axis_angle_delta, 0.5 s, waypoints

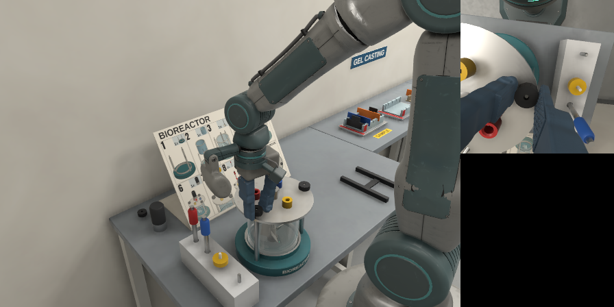R 358 56 184, 0 0 -100, 21 98 0, 26. Base. Camera -100 491 698, 67 -56 -49, -66 -75 -4

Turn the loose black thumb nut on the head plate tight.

position: 0.9 -1.1 0.0; rotation: 0.00 0.00 -1.00 67.5; gripper: 0.0
base: 0.0 0.0 0.0
